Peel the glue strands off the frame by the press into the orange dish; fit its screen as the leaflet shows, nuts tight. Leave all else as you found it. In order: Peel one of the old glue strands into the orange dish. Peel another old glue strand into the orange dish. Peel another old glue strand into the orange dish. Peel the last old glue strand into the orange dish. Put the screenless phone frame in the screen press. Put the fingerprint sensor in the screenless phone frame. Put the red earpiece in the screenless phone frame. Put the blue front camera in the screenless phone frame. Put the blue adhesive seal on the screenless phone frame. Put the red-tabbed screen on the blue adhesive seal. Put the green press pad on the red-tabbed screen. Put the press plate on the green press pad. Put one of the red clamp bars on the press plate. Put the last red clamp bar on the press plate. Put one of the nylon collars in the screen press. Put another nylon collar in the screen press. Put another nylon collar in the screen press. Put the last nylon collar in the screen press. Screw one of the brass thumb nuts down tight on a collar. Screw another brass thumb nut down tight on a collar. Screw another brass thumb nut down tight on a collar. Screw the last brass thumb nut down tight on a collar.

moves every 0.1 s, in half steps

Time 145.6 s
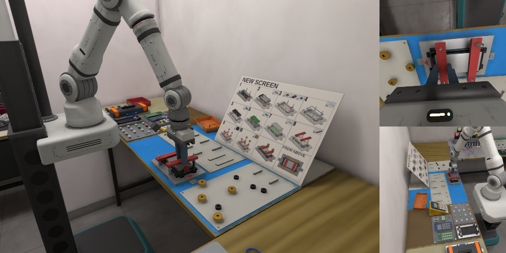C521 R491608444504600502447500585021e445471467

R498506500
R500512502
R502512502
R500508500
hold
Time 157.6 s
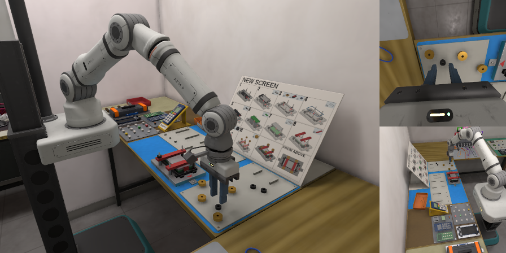C521 R517610394500600500447501585030e457499443

R500516500
R500532500
R500542500
R500536500
R500522502
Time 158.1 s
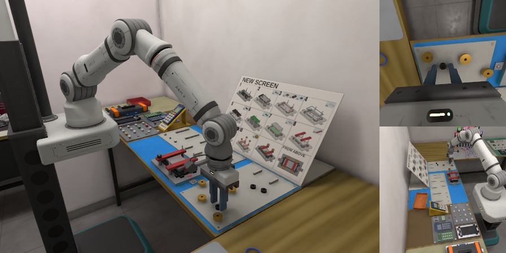C521 R517617394500600500447500585030e459503441

hold
hold
hold
hold
R500500500500500500483
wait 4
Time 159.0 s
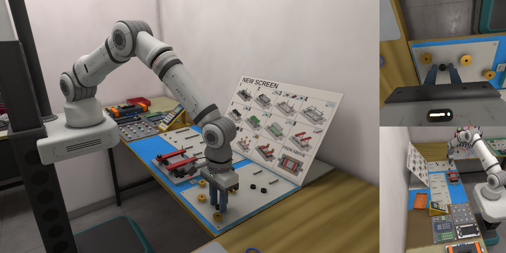C521 R517618394501600500447501585027e459504441

hold
hold
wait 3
R498478502
R492458509
R472448531
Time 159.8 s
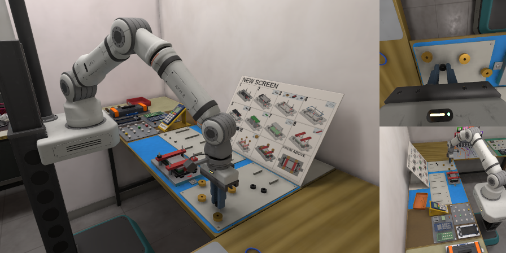C521 R517614395501600500447501585017e458501442

R450454558
R435460575
R427466582
R425470583
R425472583
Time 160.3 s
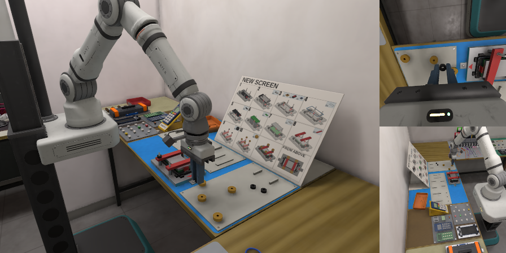C521 R501605412501600499447501585017e448481452

R427470584
R427472584
R429476582
R433484575
R451500556
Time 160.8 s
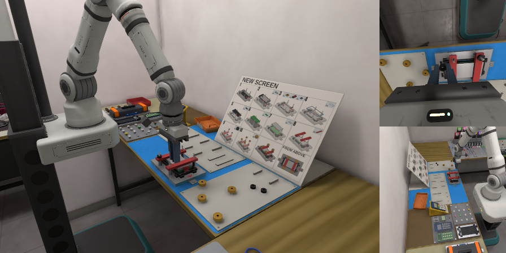C521 R484599433501600499447501585017e437466464

R472516531
R489516512
R497508504
hold
hold
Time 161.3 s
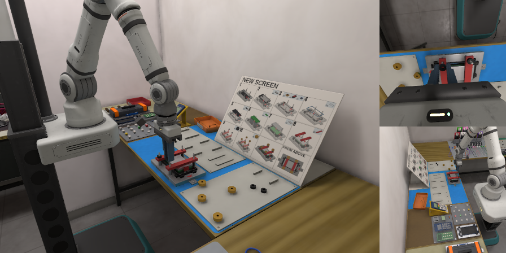C521 R480601437501600500447501585017e437465466

hold
R500502500
R500506500
R500510498
R502512498
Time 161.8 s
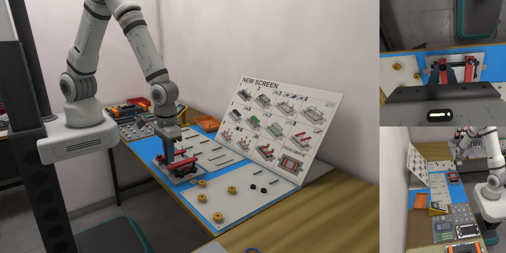C521 R480602437501600500447501585017e437466465

R500510500
R500510500
R500512500
R500512500
R500510500
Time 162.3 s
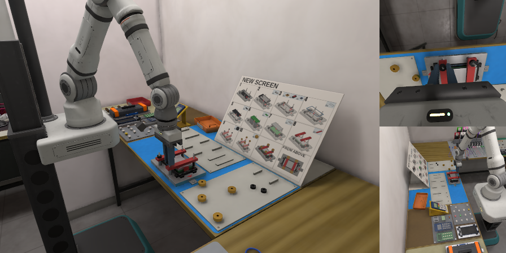C521 R480605437501600500447500585017e439467464

R500510500
R500510500
R500512500
R500508500
hold
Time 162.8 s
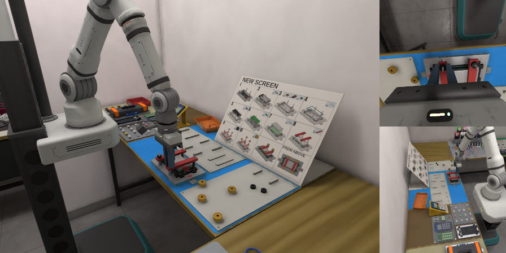C521 R480608437501600500447500585017e441469463

R500500500
hold
hold
R500500500500500500510
hold
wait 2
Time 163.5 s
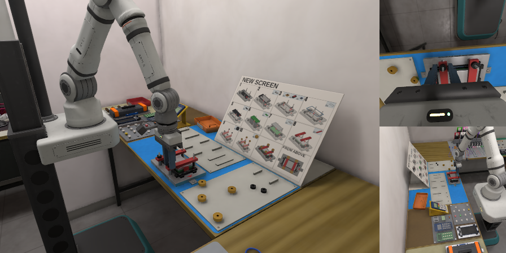C521 R480608437501600500447501585027e441469463

hold
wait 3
R502480500
R506460499500500500503
R520452494500494500500
R534460490500488500500
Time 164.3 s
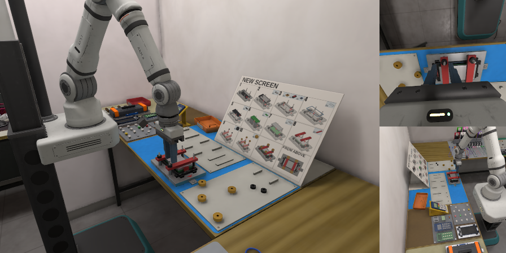C521 R483601436501600500445501583030e438466465

R552476486500476500500
R560490483500468500500
R569504481500462500500
R576510478500462500500
R582512477500460500500
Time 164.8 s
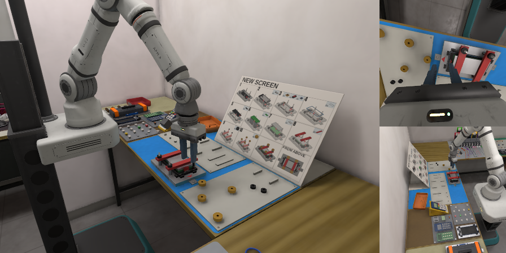C521 R499600432500600500423500564030e444471464

R582512477500460500500
R582514477500460500500
R582514477500462498500
R582514477500462498500
R582512477500462498500
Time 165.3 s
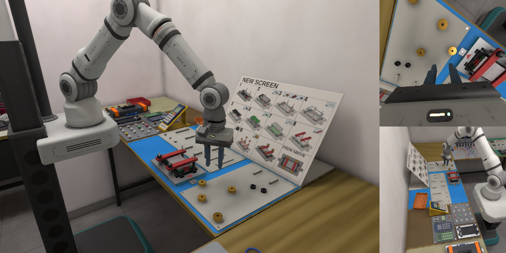C521 R519603426500600500406500535030e456483460

R582512477500460500500
R582512477500460500500
R580514477498462498500
R578514476498462498500
R569512481500462498500
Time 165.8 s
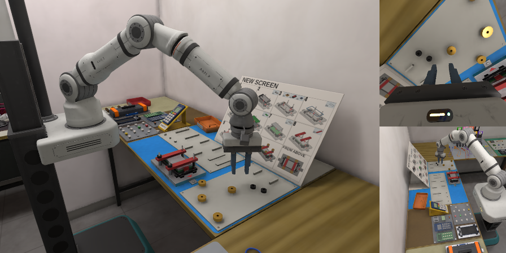C521 R539606420500600500400500501030e466499457

R560514483500464500500
R545518486500476500500
R532520490
R517514495
hold
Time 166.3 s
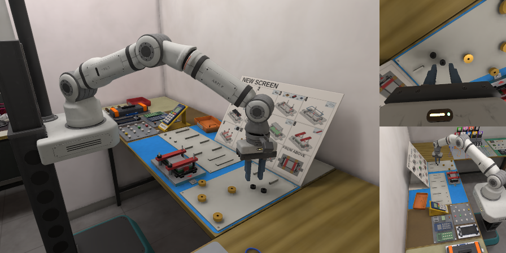C521 R548610417500600500401500487030e472513455

hold
hold
hold
R500516500
R498534500
R498544500
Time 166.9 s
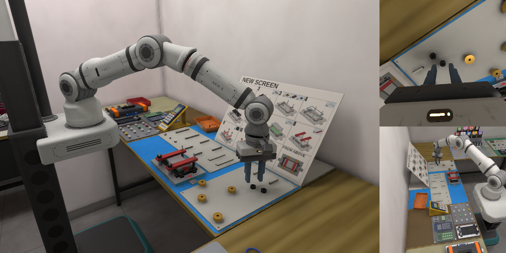C521 R548613417500600500401500487030e473515455

R500536500
R500520500
hold
hold
hold
hold
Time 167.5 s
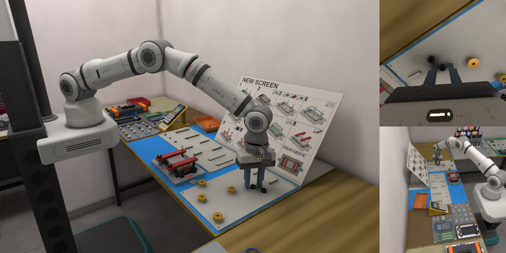C521 R548618417500600500401500487030e474517455

R500500500
R500500500500500500483
hold
hold
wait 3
R500500500500500498496
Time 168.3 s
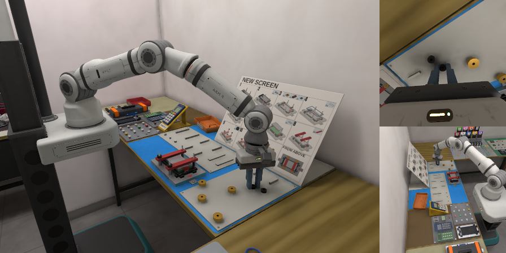C521 R548618417500600500401500487017e474517455

hold
R500500500500500500500
hold
hold
R497480504
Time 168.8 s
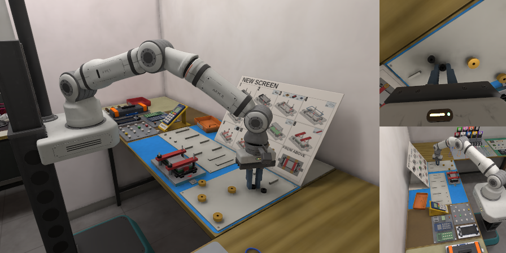C521 R548618417500600500401501487017e474517455

R490460508
R468450526500494500500
R444456546500486500500
R427464563500482500500
R417468570500482500500
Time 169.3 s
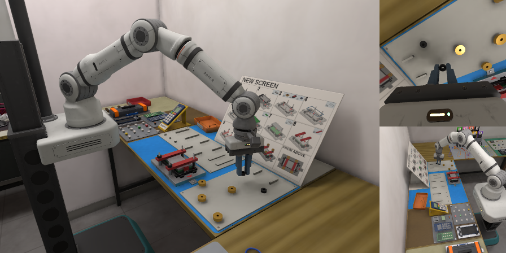C521 R539609425501600500402501480017e468499459

R415474573500482500500
R415476571500482502500
R417476572500482502500
R417476572502482502500
R417476572502482500500
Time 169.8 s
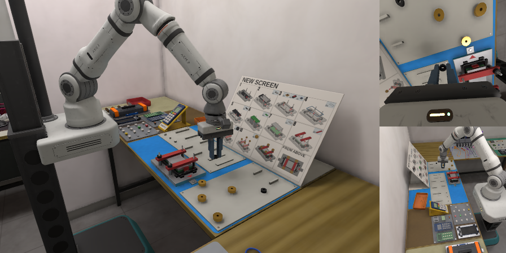C521 R518603444501600499406501465017e456479469

R415476571502482500500
R417476572500482500500
R417478572500482502500
R420486568500482502500
R427498561502484502500
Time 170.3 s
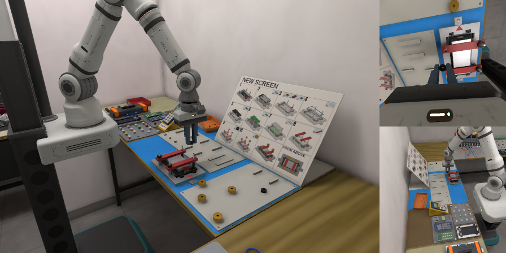C521 R497597461501600499413501451017e443465479

R451514543502488500500
R475526522
R493524507
hold
hold
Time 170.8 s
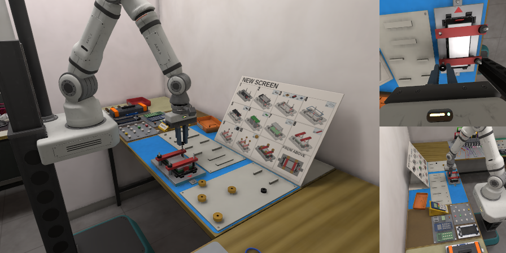C521 R491601467501600500416501446017e442464481

hold
hold
R500502500
R500506500
R500510498
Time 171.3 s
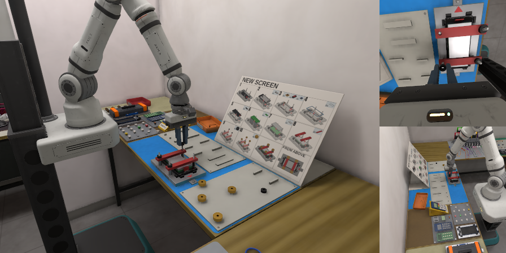C521 R491602467501600500416501446017e443464481

R502510498
R500510500
R500510500
R500512500
R500510500
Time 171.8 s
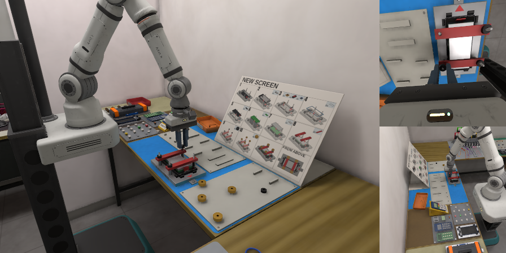C521 R491605467501600500416501446017e445466481

R500510500
R500510500
R500512500
R500512500
R500508500
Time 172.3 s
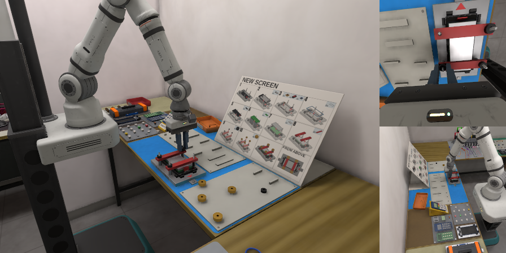C521 R491608467501600500416501446017e447468480

hold
hold
R500500500500500500510
hold
hold
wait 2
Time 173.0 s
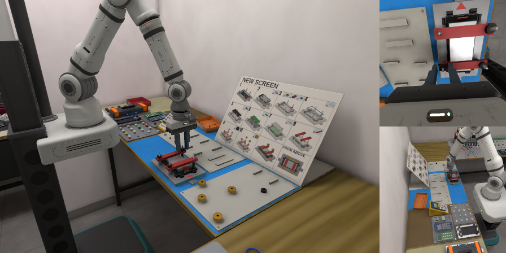C521 R491608467501600500416501446027e447468480

hold
R500476498
R507454493
R529442477500500500503
R551452457
R576474435500498500500
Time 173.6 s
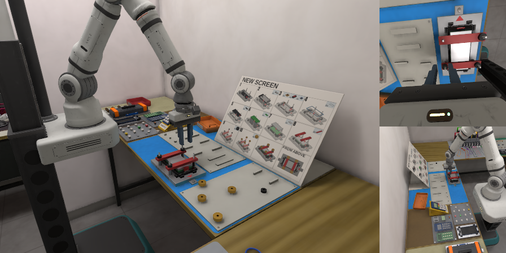C521 R496598463501600500416501446030e443465480

R588498425500496500500
R592514422
R595520421498496500500
R593518420498496500500
R592518422500496500500
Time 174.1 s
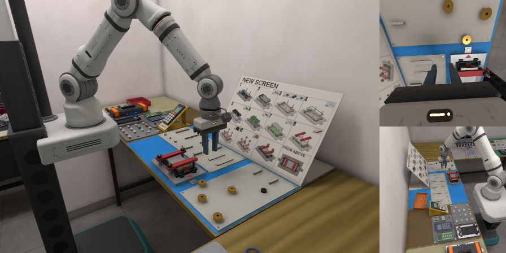C521 R518600444500600500417500444030e455478470

R592518422500496500500
R592520422
R592518422498496498500
R592520422
R592520422498496498500
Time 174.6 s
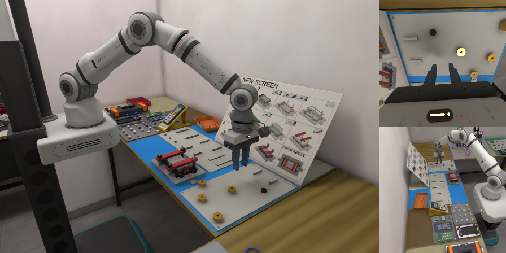C521 R541605424500600500419500441030e468500459

R587522429500496498500
R565522447
R541524465
R520514483
R507506495498500500500
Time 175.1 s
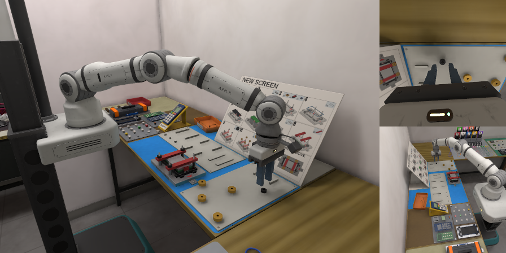C521 R555610412500600501420501440030e475526453

hold
hold
hold
R500516500
R500532500
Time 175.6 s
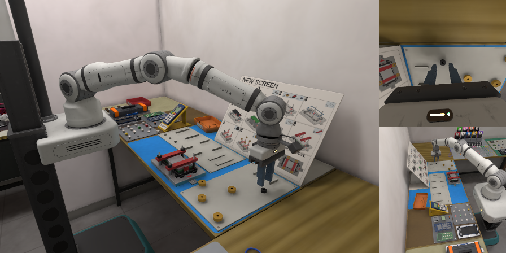C521 R555611412500600500420500440030e475526453

R500544500
R500536498
R500520500
hold
hold
